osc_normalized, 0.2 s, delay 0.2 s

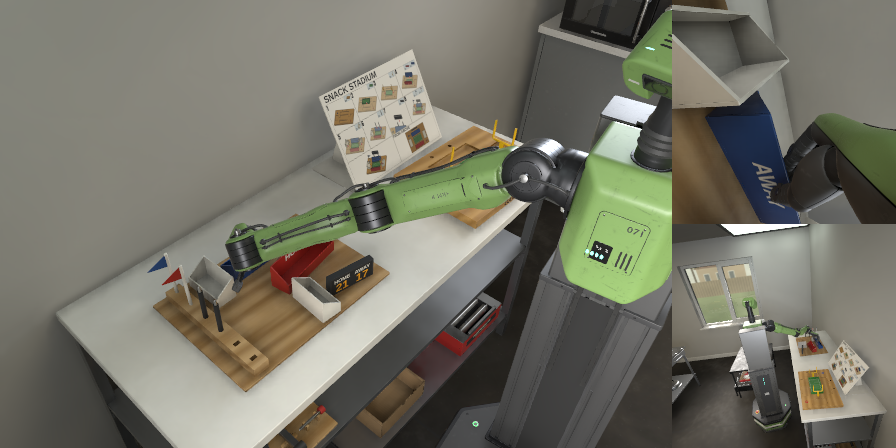R 219 -731 926, -72 6 -70, -9 -100 1, 0, tips 15 39 125, 22 53 126, 4 53 126, -13 50 122. Base. Camera 967 47 1917, -61 -45 -65, -59 81 0

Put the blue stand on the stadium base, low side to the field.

[0.012, -0.060, 0.176, -0.046, 0.037, 0.048, 1.00, 0.003, 0.012, -0.008, -0.003, -0.010, -0.005, 0.001, -0.008, -0.005, 0.000, 0.000, 0.000, 0.000, 0.000, 0.000]
